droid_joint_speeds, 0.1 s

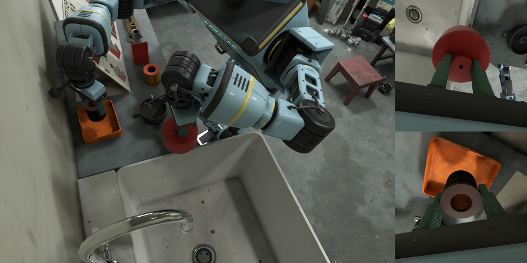R joints 134 4 -94 48 -80 95 -153, 648 -52 94, -1 0 -100, 29 -96 -1, 57. L joints 147 42 -87 94 109 -106 36, 516 225 204, -1 0 -100, -34 -94 0, 33. Torso joints 299. Base. Camera 781 568 878, -37 -38 -85, -78 62 6

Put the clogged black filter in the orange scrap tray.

[-0.02, -0.01, 0.00, 0.00, -0.01, -0.02, 0.01, 0.54, 0.00, 0.00, 0.00, 0.00, 0.00, 0.00, 0.00, 1.00, 0.000, 0.000, 0.000, 0.00]
